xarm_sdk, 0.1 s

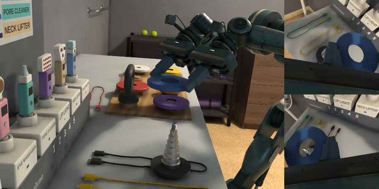R 683 -109 223, 79 -1 -62, -1 -100 0, 0. L 684 22 223, 79 0 -61, 0 -100 0, 0. Base. Camera 1232 554 434, -58 -76 -30, -80 59 6
right.set_servo_cartesian([683.5, -109.3, 223.0, 179.7, -52.0, -0.1])
right.set_gripper_position(0)
left.set_servo_cartesian([684.2, 22.2, 223.4, -179.7, -52.3, -0.3])
left.set_gripper_position(0)
base.move(0.0, 0.0, 0.0)

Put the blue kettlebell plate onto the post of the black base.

right.set_servo_cartesian([679.3, -96.3, 227.7, 181.8, -52.5, 0.7])
right.set_gripper_position(2)
left.set_servo_cartesian([680.5, 8.3, 228.2, -181.7, -52.8, -0.4])
base.move(0.3, -0.1, 0.0)
